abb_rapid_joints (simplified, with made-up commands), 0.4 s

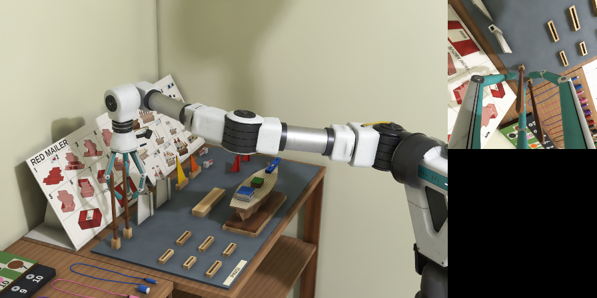R joints 103 23 89 53 82 93 42, 566 -705 157, -1 0 -100, 46 89 -1, 31, tips 0 -22 199, 19 11 200, -19 11 200. Torso joints 308. Base. Camera 1321 961 1118, -50 -76 -41, -84 54 1
MoveAbsJ [103.1,22.5,88.8,52.7,81.6,92.9,41.6], v10, fine, tool0;
g_MoveTo 31.5;
Set_thumb [0.0,-22.0,199.4];
Set_index [19.3,11.3,199.5];
Set_middle [-19.2,10.8,199.6];
Set_torso [307.7];
Set_base [0.0,0.0,0.0];

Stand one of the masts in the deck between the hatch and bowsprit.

MoveAbsJ [101.7,21.8,89.9,54.6,82.5,91.2,40.6], v50, fine, tool0;
g_MoveTo 31.9;
Set_thumb [0.0,-22.2,199.4];
Set_index [19.6,11.5,199.6];
Set_middle [-19.5,11.0,199.6];
Set_base [0.0,-0.2,0.0];
